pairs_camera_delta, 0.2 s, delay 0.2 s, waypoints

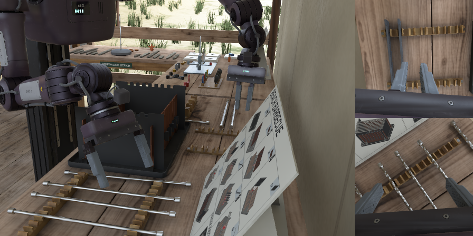R -107 112 721, 35 94 -1, -67 24 -70, 110. L 200 -36 1049, -10 99 14, -94 -14 31, 21. Base. Camera 457, 2 -94 -34

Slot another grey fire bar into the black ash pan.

R: position x=+0 y=+0 z=+0 rotation rx=+0.1 ry=-0.4 rz=-0.2 | L: position x=+28 y=+15 z=+7 rotation rx=-0.9 ry=-6.4 rz=-2.1 | base forward=+0 left=+0 turn_left=+0.0
